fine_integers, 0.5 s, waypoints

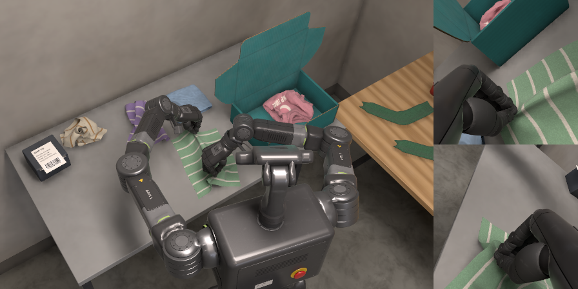R 409 -5 57, 0 -2 -100, -2 100 -2, 0, tips 14 42 123, 21 46 124, 3 48 125, -13 47 122, -28 49 109. L 610 4 57, 1 -11 -99, -16 98 -11, 0, tips 13 -44 123, 22 -48 125, 4 -49 126, -12 -47 122, -28 -49 109. Base. Camera -519 369 1560, 56 -23 -80, -34 -94 3
40896,-516,5704,-383,31395,-335,0,1447,4214,12261,2146,4640,12436,342,4776,12535,-1268,4665,12196,-2777,4891,10929,61041,351,5713,-2541,31209,-1701,0,1325,-4384,12307,2166,-4765,12476,400,-4855,12600,-1229,-4696,12158,-2761,-4882,10916,0,0,0

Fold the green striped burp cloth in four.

40597,274,9385,-1453,31253,-1449,0,2218,8064,9760,1781,2331,11052,558,3330,11757,-1269,4663,12197,-2769,4943,10925,60539,2239,9421,-3045,31051,-2420,41,2195,-8425,9601,1803,-2335,11031,499,-3394,11813,-1228,-4645,12153,-2751,-4878,10916,0,1,-1
